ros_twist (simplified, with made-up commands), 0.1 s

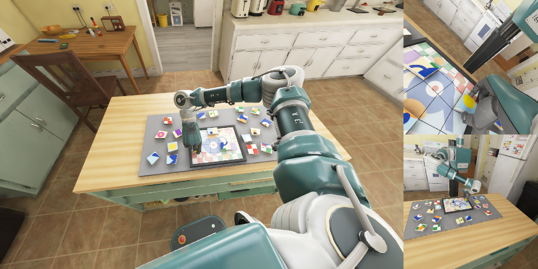R 428 -108 39, -2 1 -100, -99 10 2, 21, tips 15 22 124, 16 72 125, 6 45 62, -10 43 56, -22 42 51. Base. Camera 123 -28 576, 55 -19 -81, -33 -94 0

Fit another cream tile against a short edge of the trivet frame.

twist: {linear: {x: -0.002, y: 0.001, z: -0.016}, angular: {x: 0.00, y: 0.00, z: 0.00}}
gripper: {position: 0.006}
thumb: {thumb_x: 0.000, thumb_y: 0.000, thumb_z: 0.000}
index: {index_x: 0.000, index_y: 0.000, index_z: 0.000}
middle: {middle_x: 0.000, middle_y: 0.000, middle_z: 0.000}
ring: {ring_x: 0.000, ring_y: 0.000, ring_z: 0.000}
little: {little_x: 0.000, little_y: 0.000, little_z: 0.000}
cmd_vel: {linear: {x: 0.000, y: 0.000}, angular: {z: 0.00}}
